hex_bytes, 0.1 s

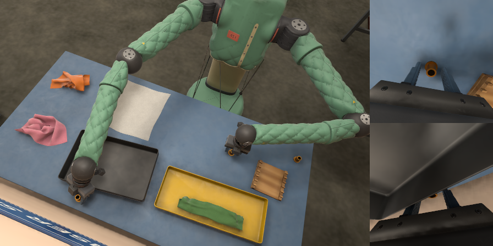R -359 1067 159, -30 88 -36, 77 0 -64, 50. L 339 1069 388, 0 100 0, 94 0 -34, 50. Base. Camera 1089, 8 89 45, 100 -9 0

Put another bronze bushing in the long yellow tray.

7FC8018098008008008C38008008008008008008C4800800800
